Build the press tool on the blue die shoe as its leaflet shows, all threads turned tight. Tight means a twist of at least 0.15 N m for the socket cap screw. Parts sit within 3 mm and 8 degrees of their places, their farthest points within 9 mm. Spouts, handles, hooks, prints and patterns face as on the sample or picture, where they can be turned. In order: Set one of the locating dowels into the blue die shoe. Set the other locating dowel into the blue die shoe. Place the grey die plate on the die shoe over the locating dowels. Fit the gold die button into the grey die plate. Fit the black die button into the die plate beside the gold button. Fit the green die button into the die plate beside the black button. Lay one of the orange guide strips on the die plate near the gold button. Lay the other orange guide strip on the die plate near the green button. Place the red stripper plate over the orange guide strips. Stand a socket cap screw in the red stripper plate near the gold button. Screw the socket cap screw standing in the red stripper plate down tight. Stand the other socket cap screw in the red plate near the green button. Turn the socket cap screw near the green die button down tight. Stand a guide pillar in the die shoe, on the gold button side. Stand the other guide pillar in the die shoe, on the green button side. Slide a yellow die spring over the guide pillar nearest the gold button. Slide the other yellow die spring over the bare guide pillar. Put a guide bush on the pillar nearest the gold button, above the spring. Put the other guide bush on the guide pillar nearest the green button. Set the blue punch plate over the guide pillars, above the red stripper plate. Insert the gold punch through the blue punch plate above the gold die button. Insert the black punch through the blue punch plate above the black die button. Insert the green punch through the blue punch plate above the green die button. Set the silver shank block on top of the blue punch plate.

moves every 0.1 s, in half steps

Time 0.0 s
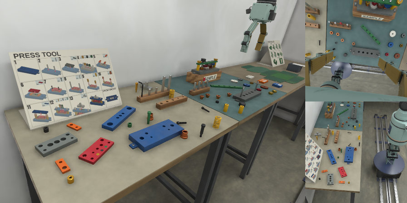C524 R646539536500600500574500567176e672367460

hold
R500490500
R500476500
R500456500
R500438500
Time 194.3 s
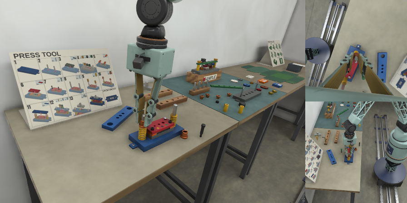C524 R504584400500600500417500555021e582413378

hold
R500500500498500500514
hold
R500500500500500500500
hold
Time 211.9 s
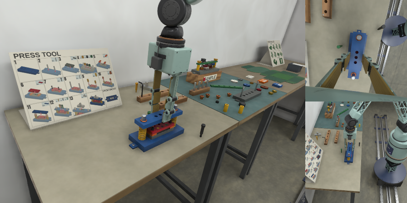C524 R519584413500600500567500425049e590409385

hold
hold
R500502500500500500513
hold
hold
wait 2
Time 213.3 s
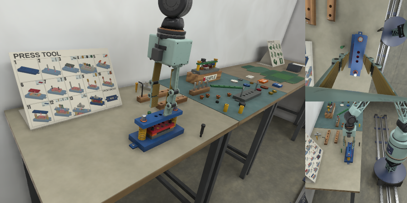C524 R518576417499600500567501425062e594407384

R473466595500500498500
R468482617
R465494630
R465500630
R465502630
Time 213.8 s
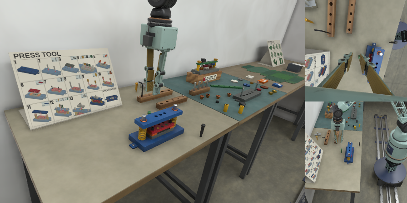C524 R510572447501600499567498425032e590414399

R465504630
R465502630
R465502630
R464502632
R463504630
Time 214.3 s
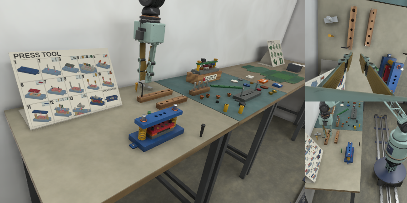C524 R501572481501600498566498425032e582427418

R465506630
R465510630
R465522628
R466536622
R473556597
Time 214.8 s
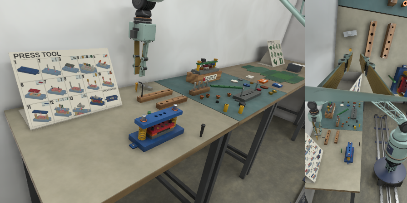C524 R492577512501600498567498425032e574447438

R481568567505500503500
R490558532
R495538511
R500516500
R500506500
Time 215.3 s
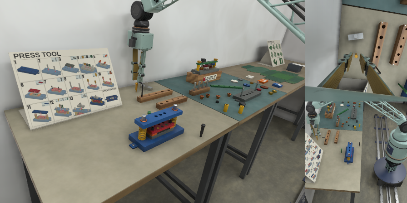C524 R491588519500600499567499425032e570457445

hold
hold
R498510498
R497520496
R497524496
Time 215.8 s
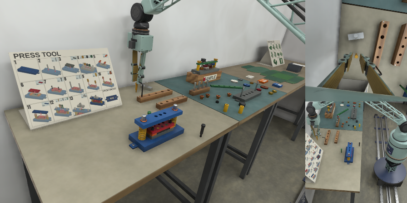C524 R490590518500600500567500425032e570457445

R499520496
R500510498
hold
hold
R500500500500500500475
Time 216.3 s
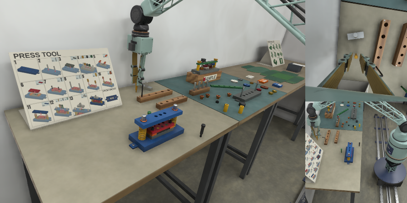C524 R490592518500600500567500425032e569458445

hold
hold
hold
hold
hold
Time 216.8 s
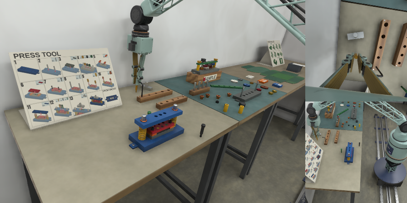C524 R490592518500600500567500425014e569458445

hold
hold
hold
hold
R500480500
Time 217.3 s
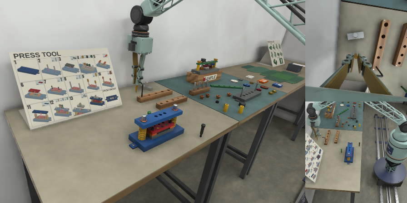C524 R490592518500600500567500425013e569458445

R500454500
R500418498
R503396492
R508388469498496498500
R512394442500492498500
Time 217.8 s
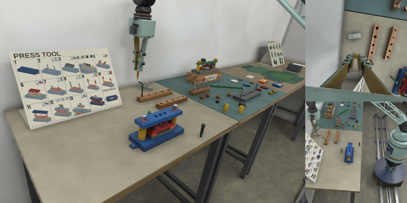C524 R491569514499600500568501427013e574448440

R518420411500488498500
R525446390500484498500
R530472379498482498500
R529488375495482497500
R529500373495484497500
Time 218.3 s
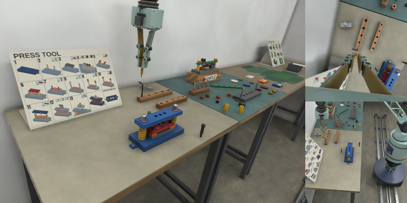C524 R498559485499600502578502437013e583427420

R529504373495482497500
R531502373495482497500
R529502373495482497500
R529502373495482497500
R529504373495482497500
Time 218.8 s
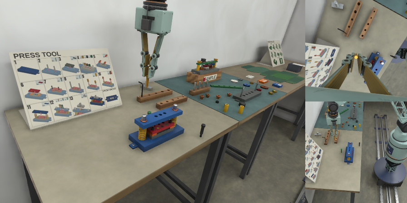C524 R505559452500600502587501451013e591413401

R529504373495484497500
R529504373496484499500
R531506371496482499500
R527510375496482499500
R523520390494484497500
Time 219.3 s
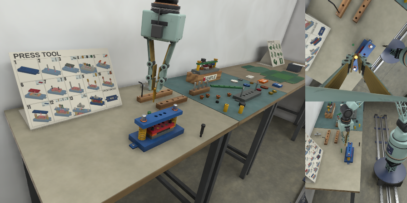C524 R512561422499600503593502463013e599404383

R520528412494488497500
R513532448
R505526477496498499500
R500516498
hold
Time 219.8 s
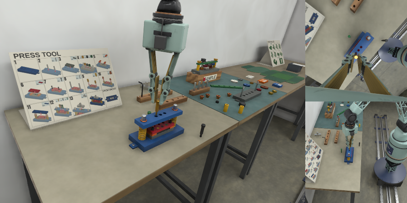C524 R515567409501600500595499468013e597404379

hold
hold
hold
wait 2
R500504500
R500508500
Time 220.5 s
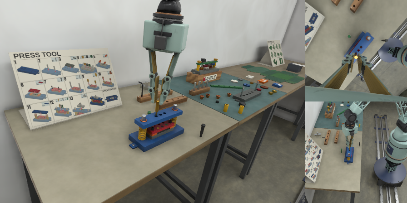C524 R515567409501600500595499468013e597404379

R500514500
R500516500
R500518500
R500516500
R500514500
